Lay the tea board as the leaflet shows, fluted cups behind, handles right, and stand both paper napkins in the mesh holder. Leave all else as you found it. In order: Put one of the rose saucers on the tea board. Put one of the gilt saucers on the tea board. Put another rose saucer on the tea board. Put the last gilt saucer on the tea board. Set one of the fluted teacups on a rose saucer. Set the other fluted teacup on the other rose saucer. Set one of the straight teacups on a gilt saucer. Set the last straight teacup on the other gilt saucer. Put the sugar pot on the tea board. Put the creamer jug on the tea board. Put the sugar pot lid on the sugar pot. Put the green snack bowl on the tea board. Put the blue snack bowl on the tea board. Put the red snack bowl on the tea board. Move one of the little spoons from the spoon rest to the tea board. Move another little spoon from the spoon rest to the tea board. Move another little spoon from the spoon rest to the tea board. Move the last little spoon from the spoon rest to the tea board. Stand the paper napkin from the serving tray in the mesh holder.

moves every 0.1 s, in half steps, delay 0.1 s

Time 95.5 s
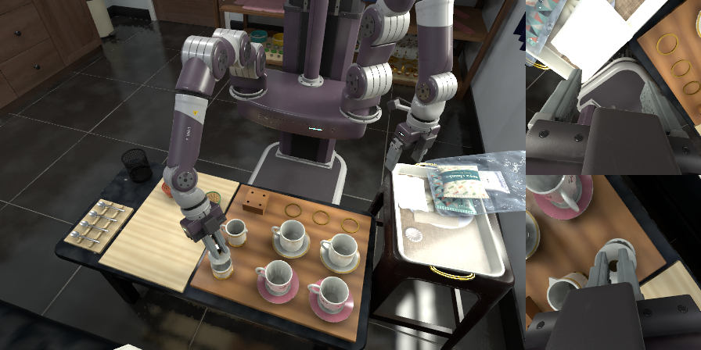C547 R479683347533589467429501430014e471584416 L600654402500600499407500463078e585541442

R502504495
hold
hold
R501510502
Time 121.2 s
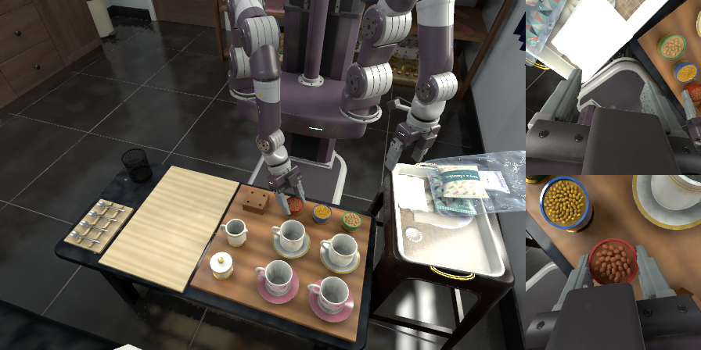C547 R529699399533587463425501434068e502584442 L600654402500600499407500463078e585541441

R498498501
R499494503
R496480506
R494464507
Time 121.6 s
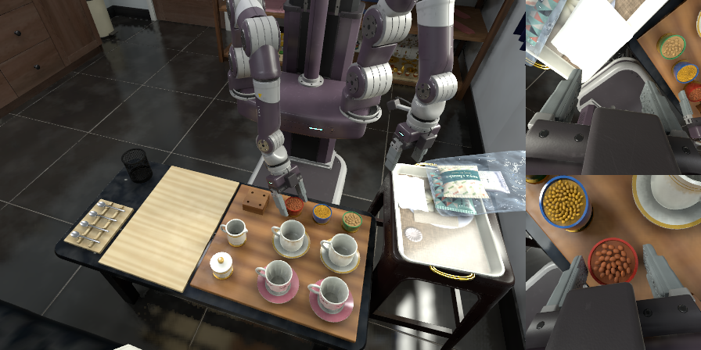C547 R529699399533587463425501434074e502583443 L600654402500600499407500463078e585541441

R491448510
R493442509
R496450506
R497464503
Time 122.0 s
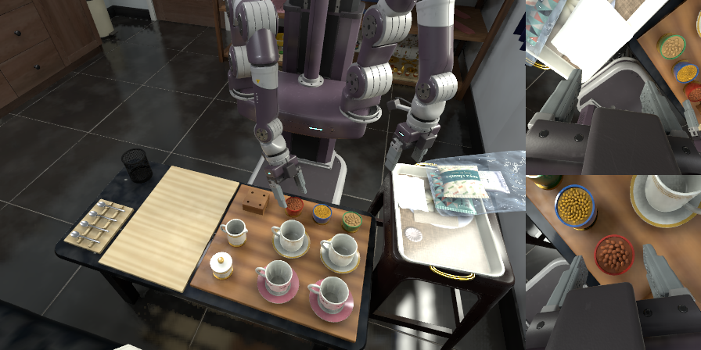C547 R527689400533587463425500434074e501575447 L600654402500600499407500463078e585541441

R498480501
hold
hold
hold
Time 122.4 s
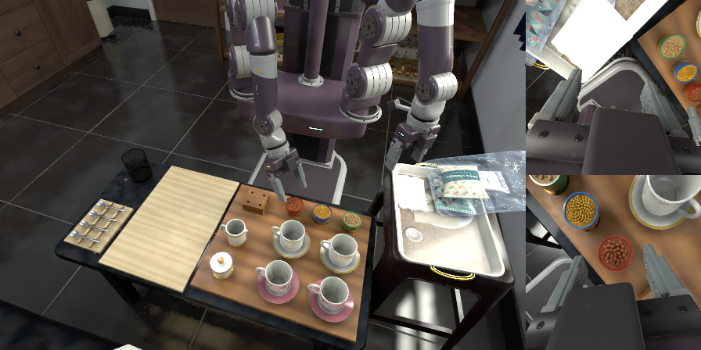C547 R527684401533587463425500434074e500570448 L600654402500600499407500463078e585541441

hold
B499494503
B496485507
B494474513
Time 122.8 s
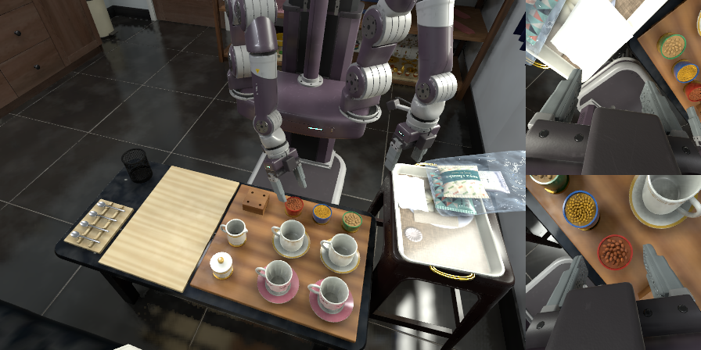C547 R526685402533587464426501433074e498570449 L599654404500600499407500462078e583541443

B492463518
B490453523
B488446527
B487441529
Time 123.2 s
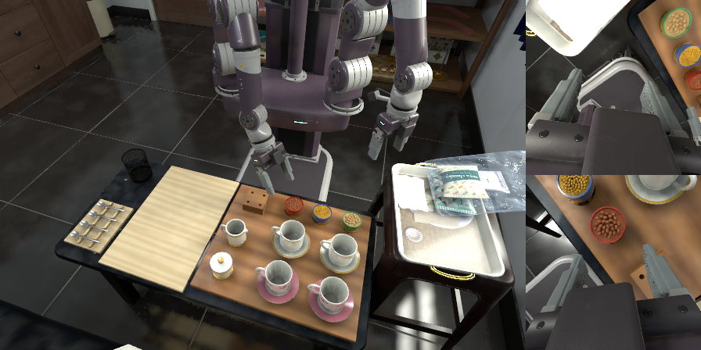C547 R514684411536587466430501428074e484570456 L587654418500600499410500456078e569541456

B487437531
B486434533
B486434533
B487435531
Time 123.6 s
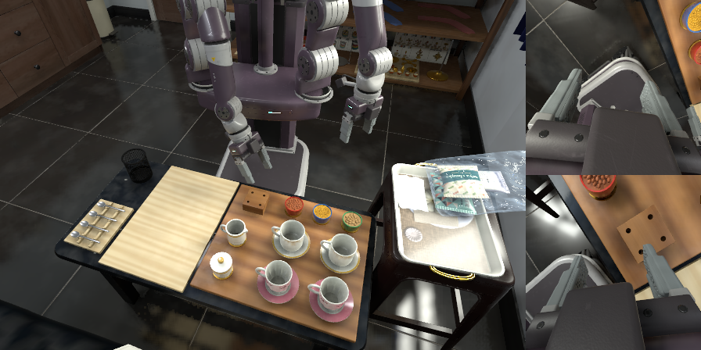C547 R499684421539587469436501423074e468570463 L571654434500600499414500449078e553541469

B487438530
B488444528
B490453524
B491461519
